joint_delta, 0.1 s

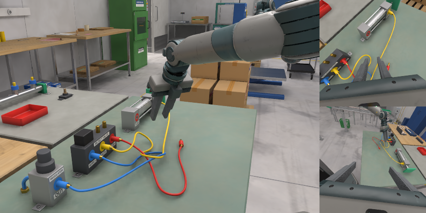R joints 38 37 -23 134 -87 85 -18, 441 -70 1149, 1 80 -60, 100 1 3, 128. L joints 58 79 -74 106 -98 47 -6, 589 469 968, 43 -26 -87, -53 -85 -1, 34. Torso joints 814. Camera 132 1232 1310, 48 -81 -33, -86 -51 0

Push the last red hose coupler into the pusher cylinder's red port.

L477539501496634492265500
